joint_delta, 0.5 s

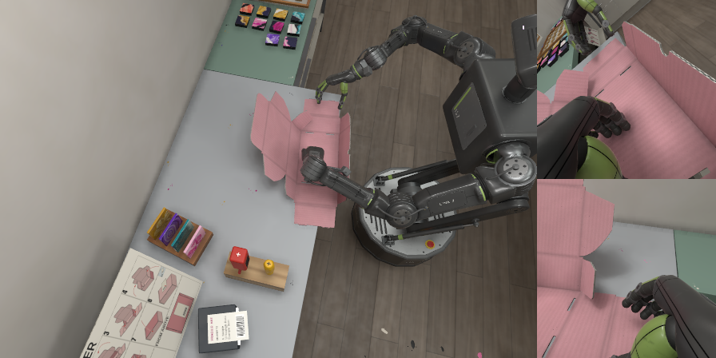R joints 33 60 -37 125 39 -61 83, 490 -200 905, 23 51 -83, 95 -30 8, 68, tips 15 5 125, 21 87 127, 4 89 126, -13 85 123, -28 90 109. L joints 63 12 -40 57 78 -94 -68, 558 58 867, 1 -1 -100, 17 99 -1, 66, tips 16 -3 124, 20 -83 125, 4 -85 125, -12 -89 121, -28 -91 109. Torso joints 361. Base. Camera 718 649 2025, 1 -43 -90, -100 1 -1

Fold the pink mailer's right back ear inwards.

R458530528407621696434528t501481497i500520497m500520499r500523498l501516492 L493497494494496503494501t499496500i501496500m501497500r500500500l500500501 B500500500
